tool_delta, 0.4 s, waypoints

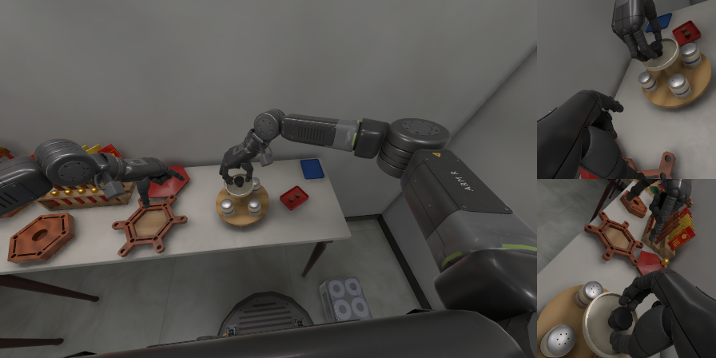R -95 486 395, 0 100 0, -100 0 -6, 37, tips 15 21 125, 24 73 125, 6 73 125, -10 40 66, -21 39 60. L -298 451 324, 0 100 0, -59 0 -80, 72, tips 15 12 123, 16 -106 124, 7 -44 74, -10 -40 66, -22 -39 60. Base. Head -6 50. Camera 654, 0 78 63, 100 0 0

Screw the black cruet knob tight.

R500500500500500418488t500507500i500493500m500495500r500500499l500500500 L500500500500500500499t500499500i499500500m500500500r500500499l501499499 B500500500 E500499
